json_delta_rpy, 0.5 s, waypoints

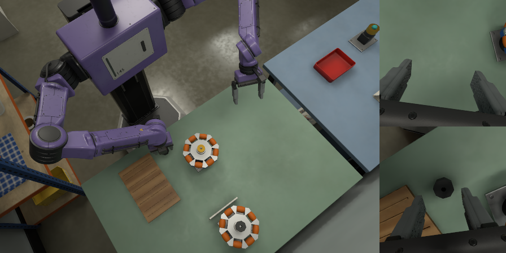R 414 -106 58, 0 1 -100, 37 93 1, 58. L 510 273 189, 42 -21 -88, -46 -89 0, 94. Base. Camera 755 -201 1133, -30 21 -93, 64 76 -3

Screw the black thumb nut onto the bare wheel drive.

{"right": {"position": {"x": -1.7, "y": 3.5, "z": -10.4}, "rotation": {"roll": -0.8, "pitch": 0.1, "yaw": 3.7}}, "left": {"position": {"x": -0.5, "y": -0.4, "z": 0.3}, "rotation": {"roll": 0.1, "pitch": 0.0, "yaw": 0.0}}}
